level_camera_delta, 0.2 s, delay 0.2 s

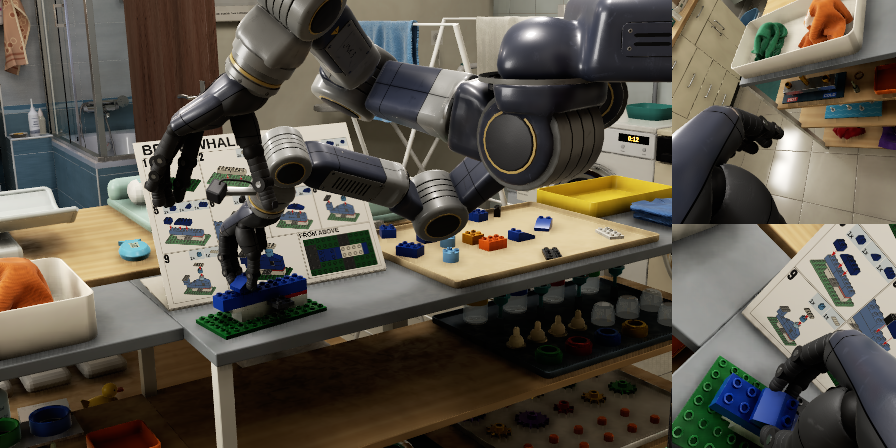R -159 415 1275, 1 100 0, -62 1 79, 26, tips 15 25 124, 24 67 125, 7 67 126, -10 43 56, -22 42 51. L -131 195 890, 0 100 0, 92 0 -39, 96, tips 15 12 123, 21 -106 124, 4 -106 125, -13 -107 122, -28 -104 102. Base. Camera 487, -1 25 97, 100 3 0

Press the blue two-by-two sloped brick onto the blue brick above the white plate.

R500515500500499500484t505536486i497482494m499482492r500500500l500500500 L500500500 B500500500
